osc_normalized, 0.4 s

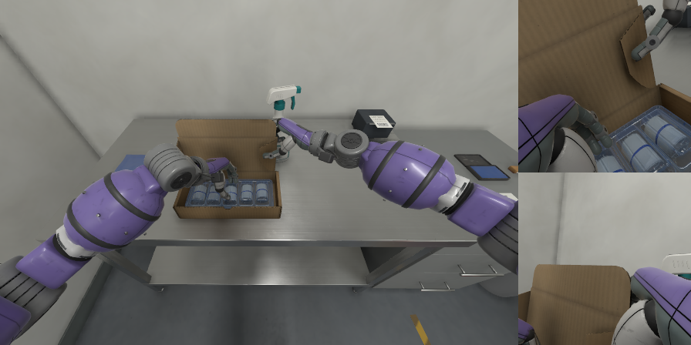R 591 -9 160, 10 77 -64, 73 38 57, 43, tips 15 18 124, 23 76 125, 6 77 125, -10 40 66. L 518 85 62, -1 -25 -97, -99 16 -3, 44, tips 15 -18 124, 24 -76 125, 6 -77 125, -10 -40 66. Base. Head 0 47. Camera 171 0 498, 68 0 -73, 0 -100 0

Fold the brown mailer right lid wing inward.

[-0.098, -0.082, -0.016, -0.215, 0.069, -0.094, 0.13, 0.000, 0.000, 0.000, 0.000, 0.000, 0.000, 0.000, 0.000, 0.000, 0.000, 0.000, 0.000, 0.000, 0.000, 0.000, 0.000, 0.000, 0.000, 0.10, 0.000, 0.000, 0.000, 0.000, 0.000, 0.000, 0.000, 0.000, 0.000, 0.000, 0.000, 0.000, 0.000, 0.000, 0.000, 0.000, 0.000]
